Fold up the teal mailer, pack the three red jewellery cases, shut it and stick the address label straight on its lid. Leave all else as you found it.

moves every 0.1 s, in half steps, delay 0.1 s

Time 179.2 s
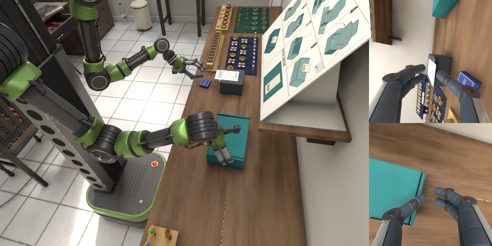C550 R527670351538592486503484401017t500482645i512516647m488516646e425647355 L511672478591519463482598504022t500520645i512481646m488481646e387653457

R530496490501502502500 L537514530
L515506514501490497500
L504500505
hold
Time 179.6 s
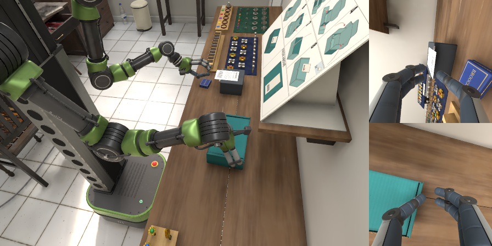C550 R533670349536592486502484401017t500482645i512516647m488516646e432643353 L518675483595517473483599504022t500520645i512481646m488481646e390654460

hold
hold
L515510495
L530520490
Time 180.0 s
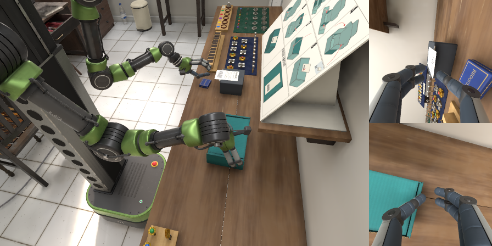C550 R533670349536592486502485401017t500482645i512516647m488516646e432643353 L518675483595517473483599504022t500520645i512481646m488481646e390654460

L546522487
L552518485
L546510487
L536504488
